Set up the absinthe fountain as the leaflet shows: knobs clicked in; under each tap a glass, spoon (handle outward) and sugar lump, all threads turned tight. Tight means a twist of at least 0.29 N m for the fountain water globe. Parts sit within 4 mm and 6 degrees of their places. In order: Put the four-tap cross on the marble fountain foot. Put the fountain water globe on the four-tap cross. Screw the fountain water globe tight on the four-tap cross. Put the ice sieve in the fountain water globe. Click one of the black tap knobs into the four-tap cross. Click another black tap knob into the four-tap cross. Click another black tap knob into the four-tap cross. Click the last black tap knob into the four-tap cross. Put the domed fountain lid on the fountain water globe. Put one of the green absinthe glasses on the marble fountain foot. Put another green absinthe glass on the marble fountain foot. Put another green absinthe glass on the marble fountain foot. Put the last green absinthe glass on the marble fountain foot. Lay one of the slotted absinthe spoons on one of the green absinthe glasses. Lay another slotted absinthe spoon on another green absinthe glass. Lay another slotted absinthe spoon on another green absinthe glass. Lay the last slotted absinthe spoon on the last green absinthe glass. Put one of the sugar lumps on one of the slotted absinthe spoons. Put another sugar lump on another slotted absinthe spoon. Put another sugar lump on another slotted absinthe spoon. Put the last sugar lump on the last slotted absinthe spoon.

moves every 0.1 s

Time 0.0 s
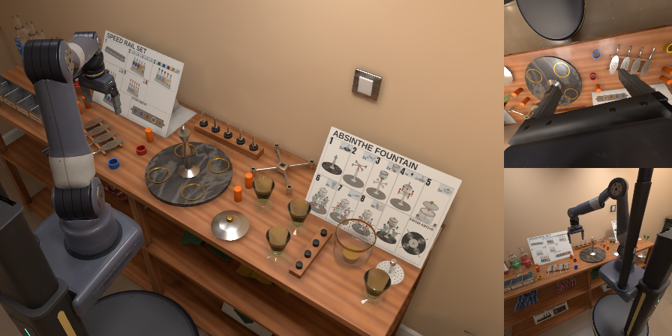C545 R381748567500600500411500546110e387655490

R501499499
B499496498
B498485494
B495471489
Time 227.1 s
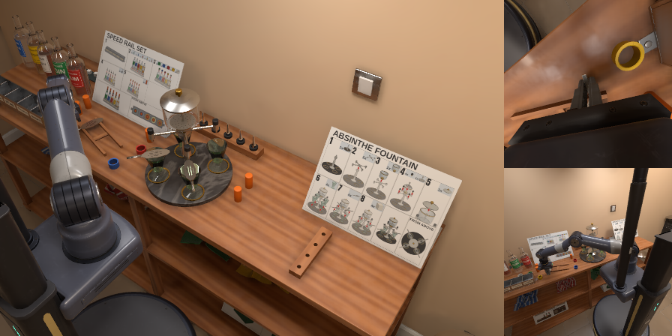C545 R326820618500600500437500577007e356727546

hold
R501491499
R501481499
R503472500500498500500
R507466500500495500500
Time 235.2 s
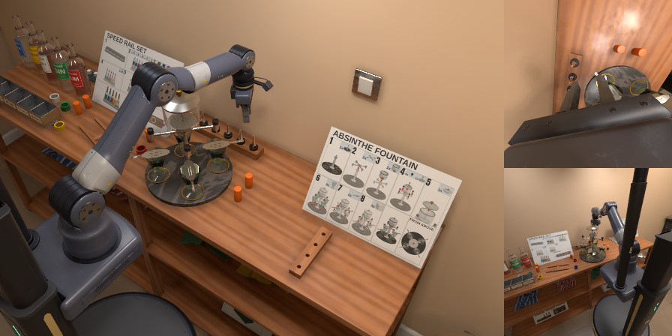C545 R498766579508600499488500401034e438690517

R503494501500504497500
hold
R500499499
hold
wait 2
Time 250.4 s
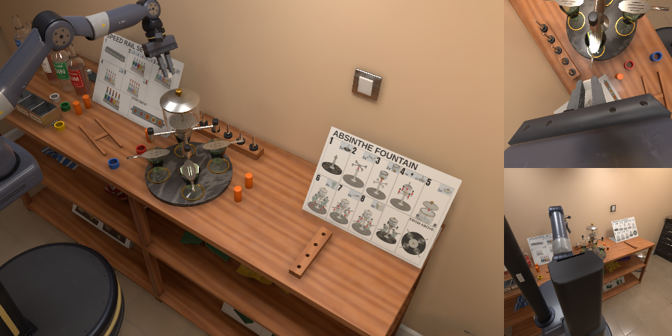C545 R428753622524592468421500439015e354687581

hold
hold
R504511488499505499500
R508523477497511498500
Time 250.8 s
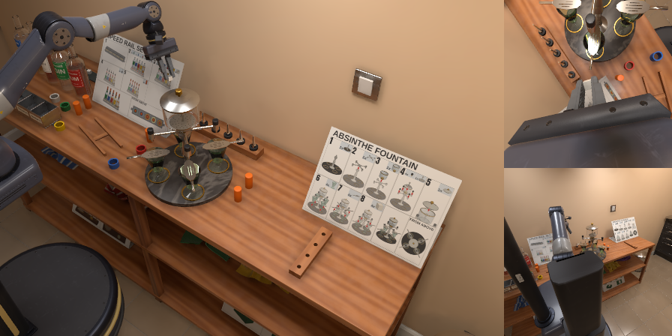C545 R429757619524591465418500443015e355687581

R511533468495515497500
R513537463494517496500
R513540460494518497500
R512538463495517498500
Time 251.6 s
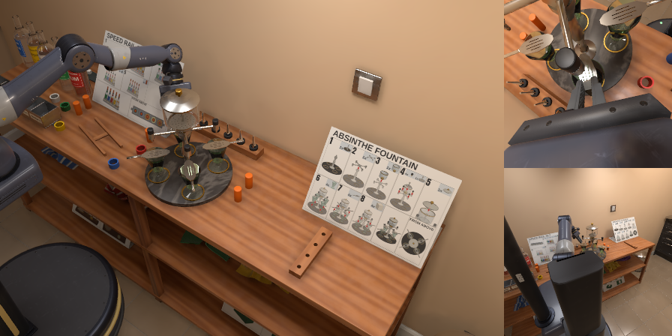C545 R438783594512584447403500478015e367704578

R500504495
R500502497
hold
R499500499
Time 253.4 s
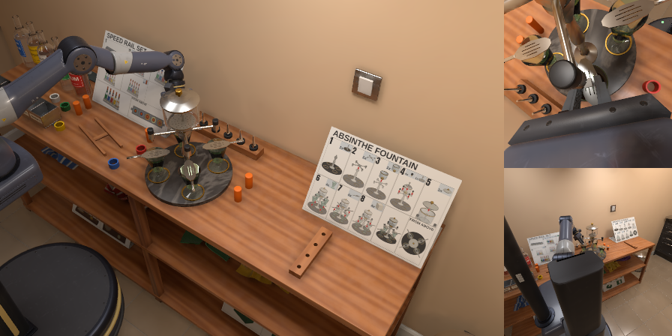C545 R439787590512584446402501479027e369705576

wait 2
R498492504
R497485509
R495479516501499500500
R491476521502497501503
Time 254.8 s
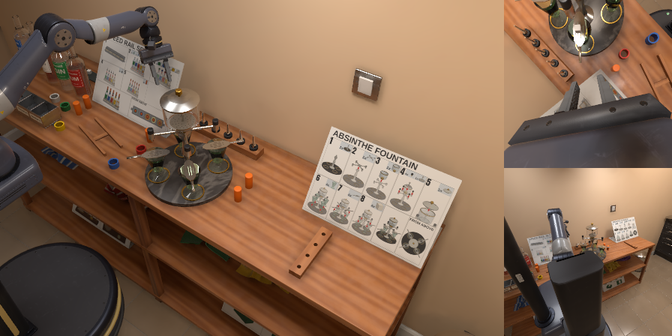C545 R421762625519592465412501453036e353690585

R496495507
hold
R499500499501500500500
hold
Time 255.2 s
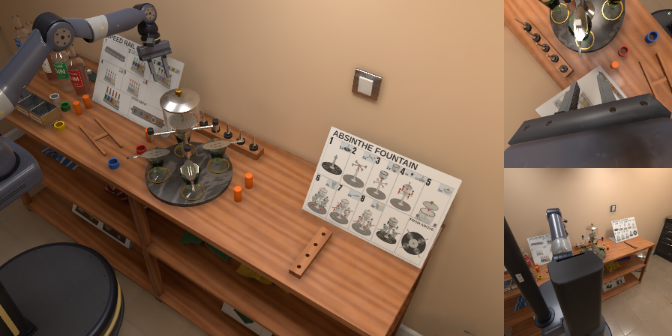C545 R419761627520592466413501451036e353690585

hold
hold
B500505500
B501515500
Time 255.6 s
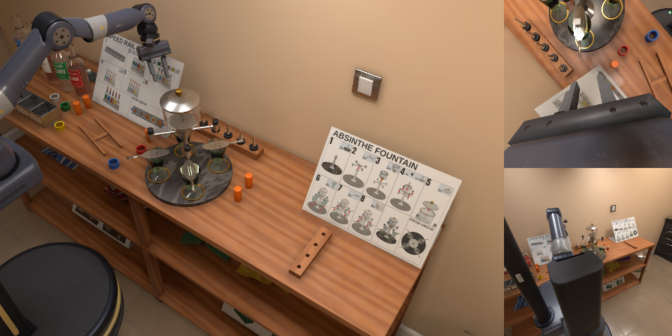C545 R419761627520592466413501451036e352689586

B501526500
R498499501 B502537500
B502546500
B503552500
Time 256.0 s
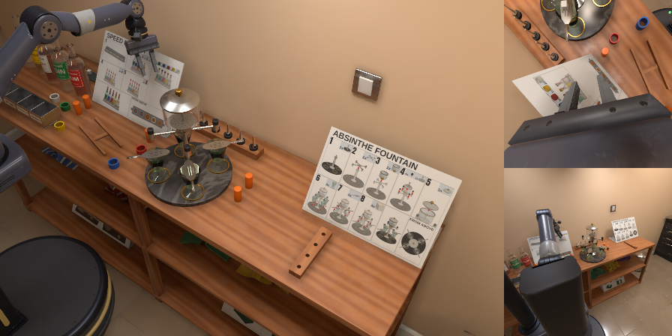C545 R405761639520592466413501451036e340689595

B503557500
B503563500
B503565500
B504567500
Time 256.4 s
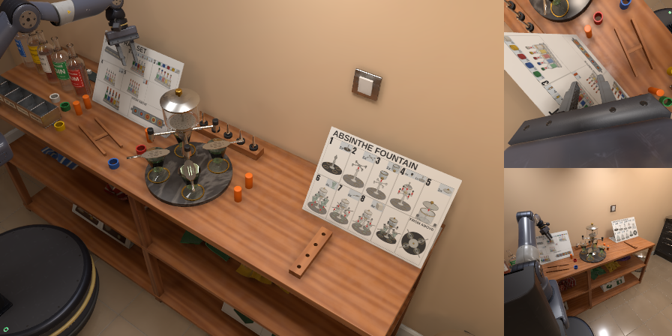C545 R383761655520592466413501451036e319689611

B504566500
B503562500
B503557500
B503552500
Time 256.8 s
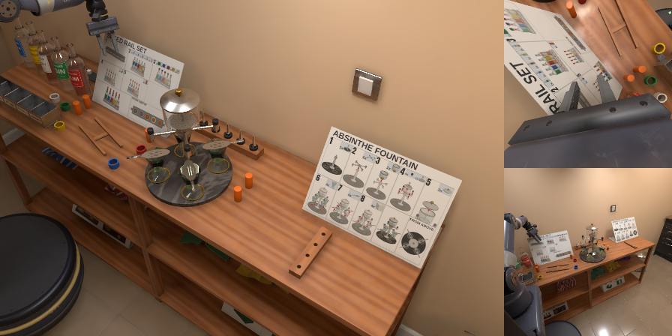C545 R362761672520592466413501451036e298689629

B502545500
B501535500
B501525500
B501514500
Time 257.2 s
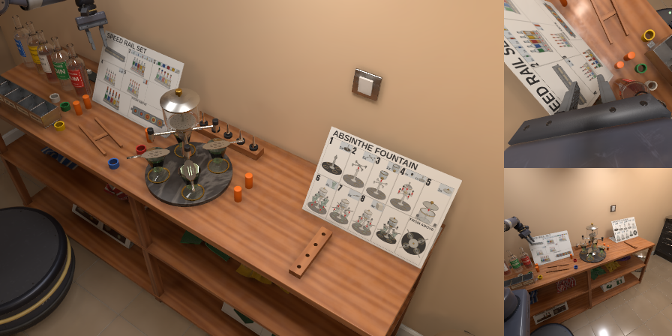C545 R351761681520592466413501451036e285689639

hold
hold
hold
hold
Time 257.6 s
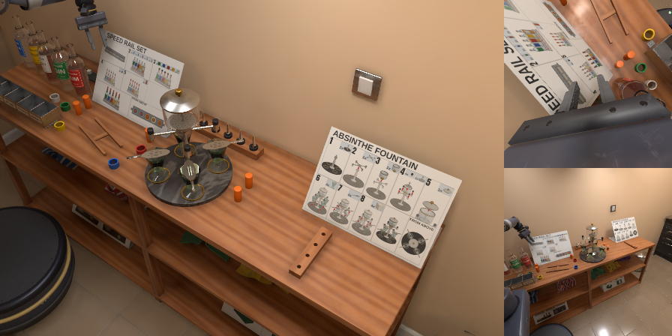C545 R351761681520592466413501451036e284689639

hold
hold
R490501513502496501500
R479504529504491503500
R470506543506487504500
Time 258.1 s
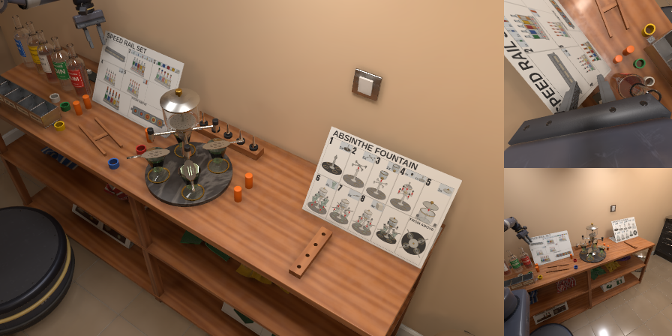C545 R346762687520593470416500446036e282690641

R467508547506486505500
R468512544506487505500
R473517539505489505500
R481524527504492504500
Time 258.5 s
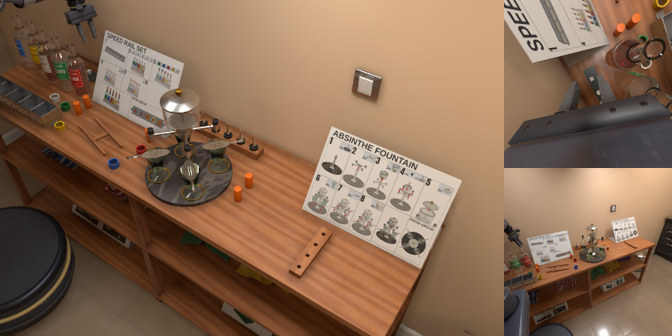C545 R333768707517597482428500430036e277695649

R490530515503496502500
R496535506
R500538502
R501539500
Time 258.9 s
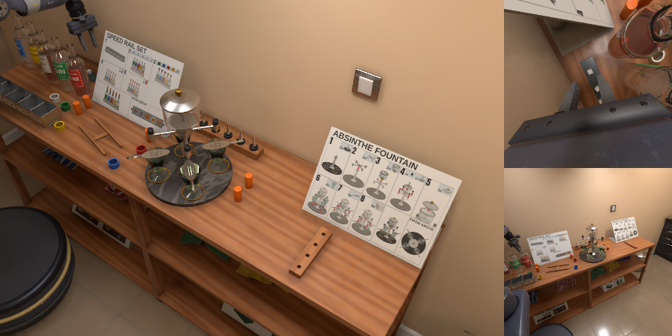C545 R331783711516597484431500428036e277703652

R502537499
R501535499500501500500
R501530499
R500521499
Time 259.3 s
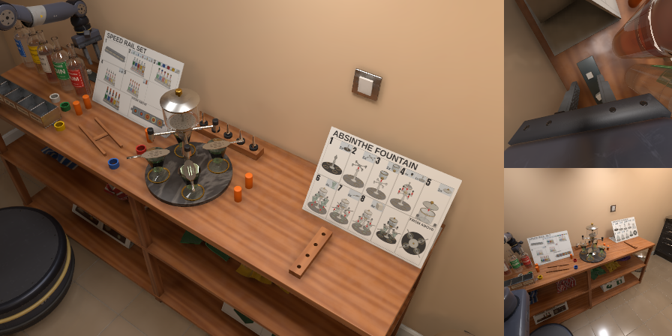C545 R331798712516597484430500429036e279712654

R501512499
R500505499
hold
hold
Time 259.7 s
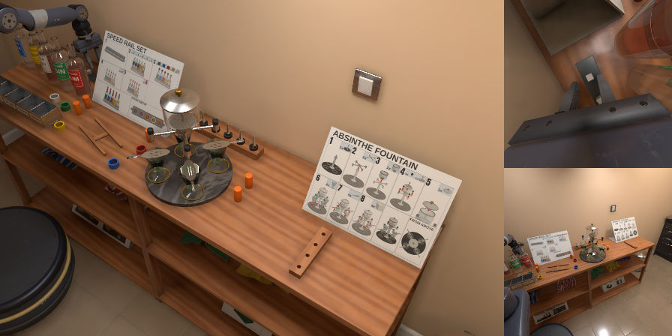C545 R331802712516597484430500429036e279715654

hold
R500499499
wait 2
R500508499
R500517499500501500500
R500522498
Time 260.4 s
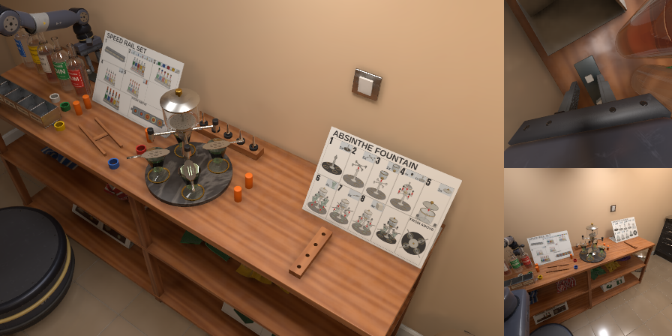C545 R331807712516597484429500429036e279718655

R500522499
R499520499
R499517499
R500511499
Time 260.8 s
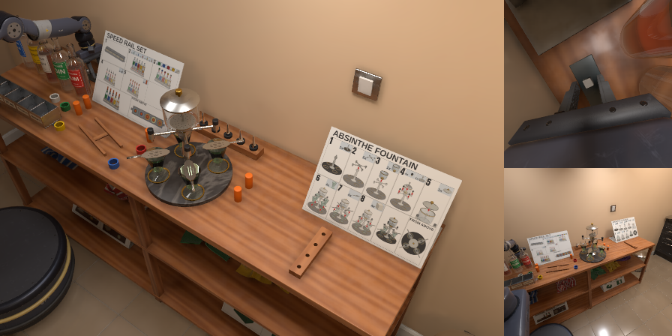C545 R331816711516597484429500429036e280724656

R500507499
hold
hold
R500501499500500500475
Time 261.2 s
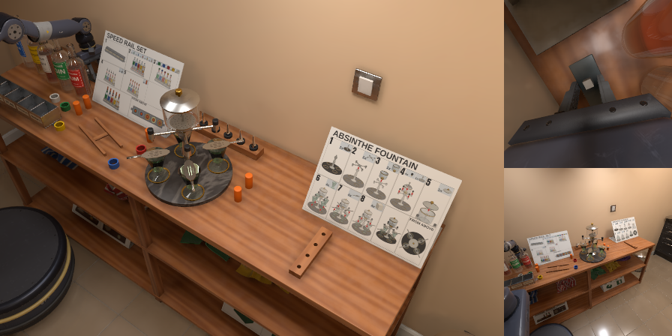C545 R331817712516597484429500429035e280726656

hold
R499501498
hold
hold
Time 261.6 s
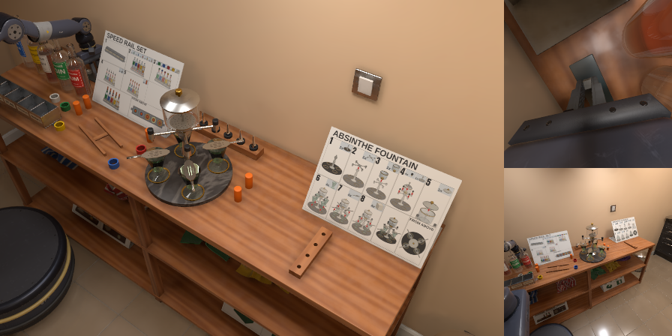C545 R331817712516597484429500429015e280726656

hold
R499501498500500500495
hold
hold
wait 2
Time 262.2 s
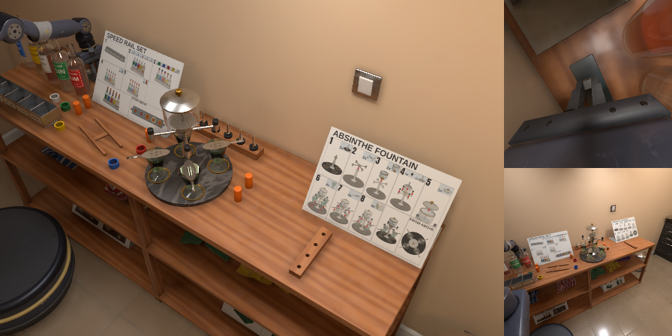C545 R331817712516597484429501429015e280726656

R499493498
R499483498
R500473499
R500467499
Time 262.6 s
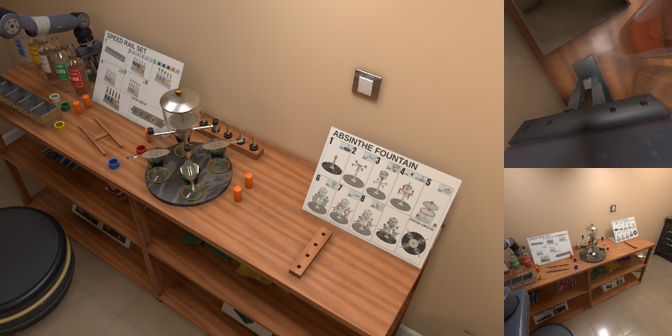C545 R331809711516597484429500429015e279720655

R499460499
R498455498500499501500
R498451498
R498449497500498500500
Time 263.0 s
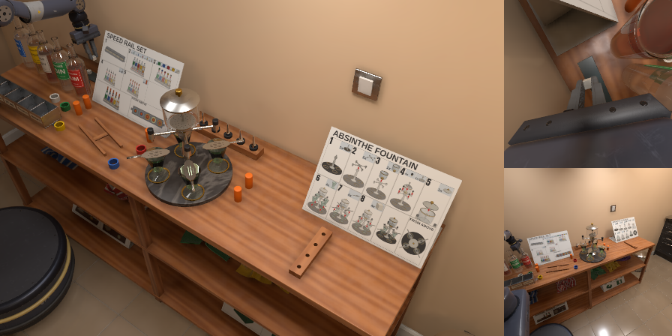C545 R331789711516598485430500428015e278707653

R498447497
R498448495499500500500
R499452487499505500500
R501457477499511500500
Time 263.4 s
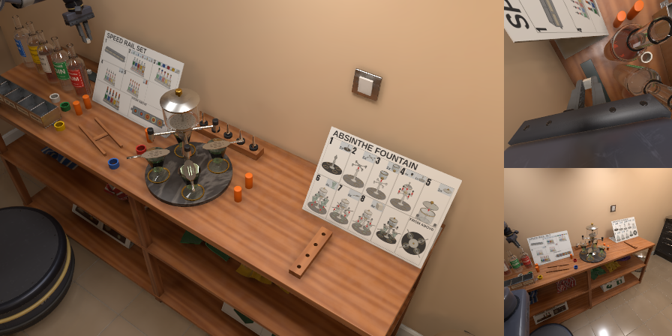C545 R330767707516597483427500431015e275694649

R502463464499519499500
R503469454498525499500
R504472446498530499500
R504474442498534500500
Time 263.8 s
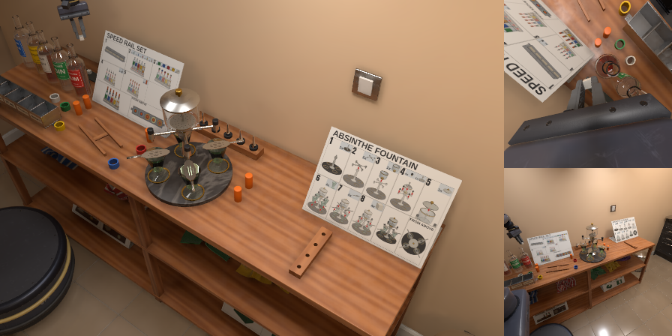C545 R332754687509597476406500465015e275679638

R504475440497535500500
R504475440497534500500
R503475441497534500500
R503475442497534501500
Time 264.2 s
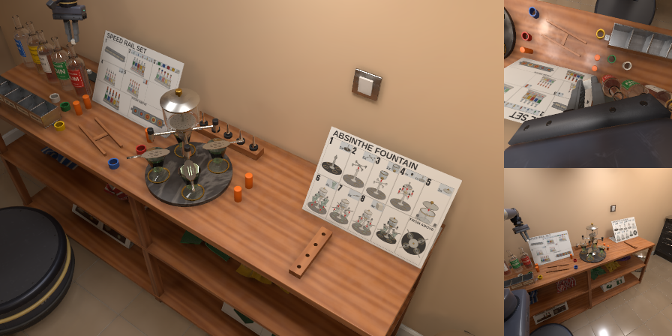C545 R333743661495596471401500516015e276667624

R503476442497535501500
R503476442498534501500
R503475442498535501500
R503476444498534501500
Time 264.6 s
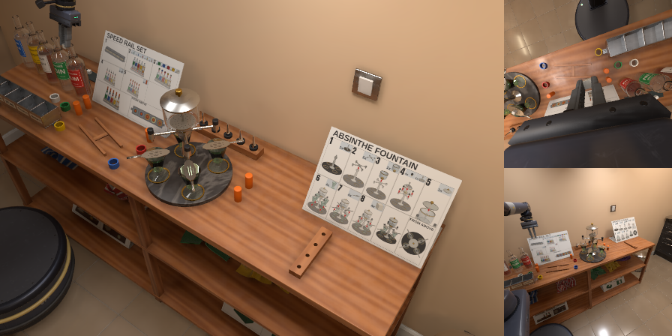C545 R335732637479595475423500564015e277660610

R503479451498529502500
R502482459498524502500
R502486471499518501500
R501491482499511501500
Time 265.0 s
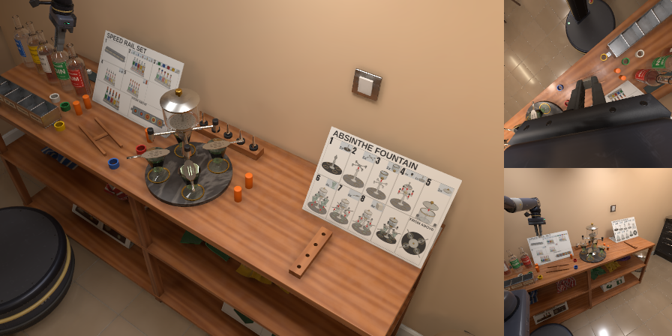C545 R336725621470594482448500585015e277657600

R500496491499505500500
R499499497500502500500
hold
hold
hold
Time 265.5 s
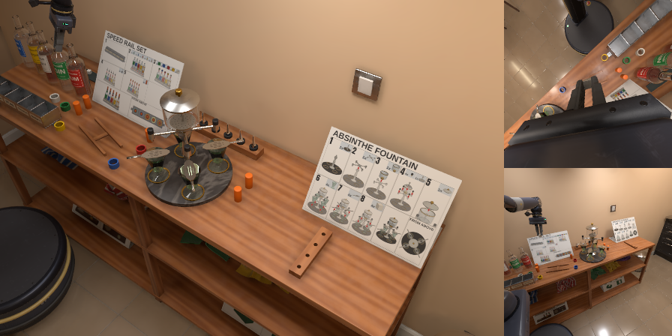C545 R336725620469594483451500587015e277656599

B500494500
B499485500
B499474500
B499464499
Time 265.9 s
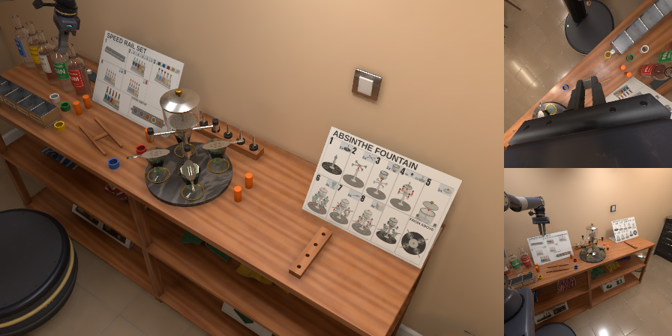C545 R343725615470594483451500587015e282656595

B498455499
B497447499
B497441499
B498437499
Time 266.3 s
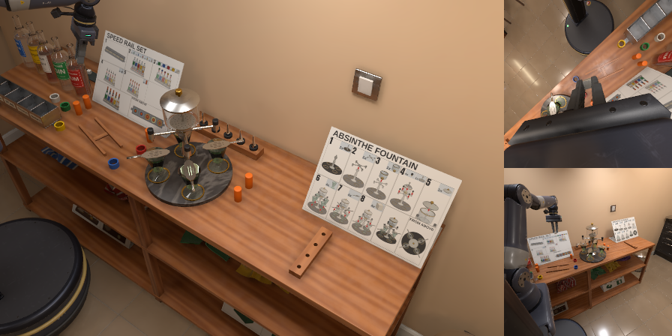C545 R362725599469594483451500587015e300656581

B498435499
B497433499
B497435499
B497438499
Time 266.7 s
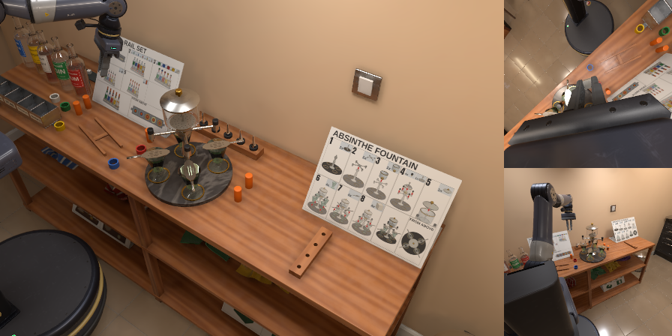C545 R385725581469594483451500587015e323656563

B497442499
B498450499
B499459500
R498499501 B499467500
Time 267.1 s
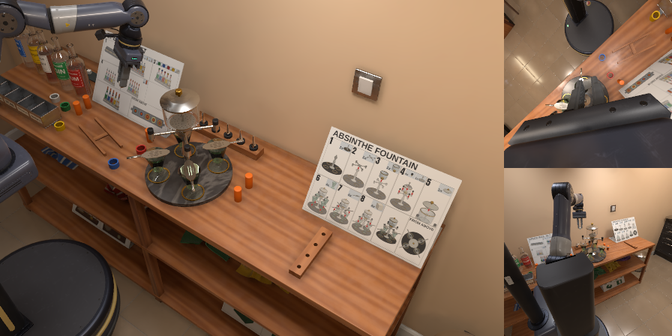C545 R402725568469594483451500587015e340656549

B499478499
B499489499
hold
hold
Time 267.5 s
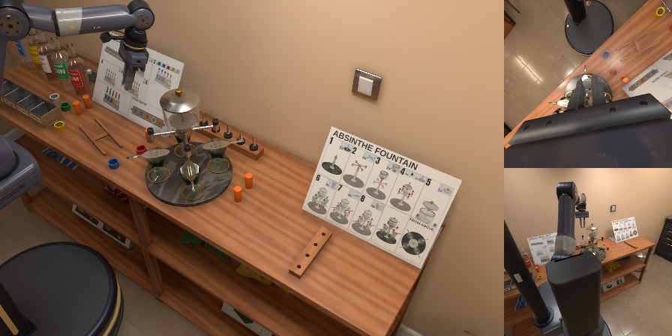C545 R404725565469594483451500587015e345656545

hold
hold
hold
hold
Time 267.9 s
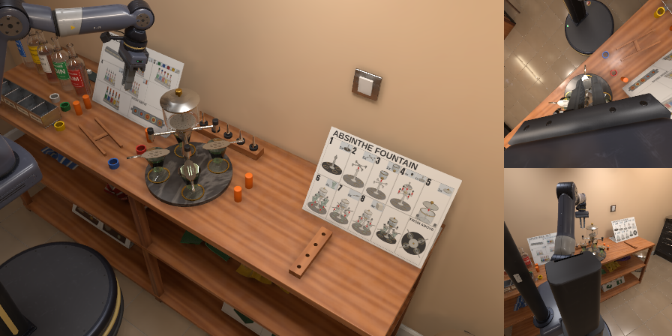C545 R405725565469594483451500587015e345657545

R508503487500509500500
R517508474499519501500
R524514464500526502500
R528519461500531502500
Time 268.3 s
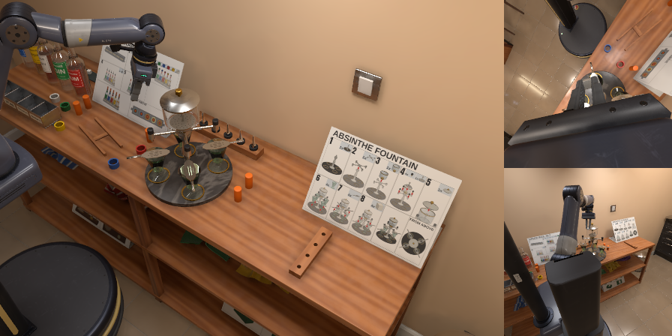C545 R413730554463593493480500598015e352660541

R530525459500535502500
R529529461500535502500
R529532461500536502500
R530532463500536502500
